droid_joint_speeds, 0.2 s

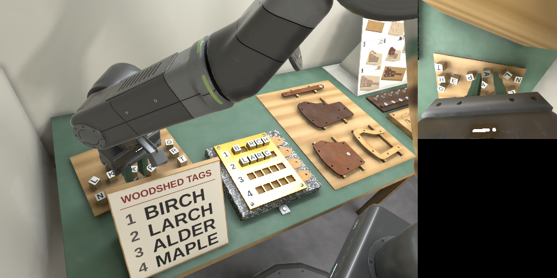R joints -26 53 75 0 52 -153, 599 190 53, 0 0 -100, 2 100 0, 26. Torso joints 481. Base. Camera 300 381 554, 37 -57 -74, -76 -64 10

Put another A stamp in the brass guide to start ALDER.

[0.00, 0.09, 0.01, 0.00, -0.10, 0.00, 0.77, 0.000, 0.000, 0.000, 0.00]
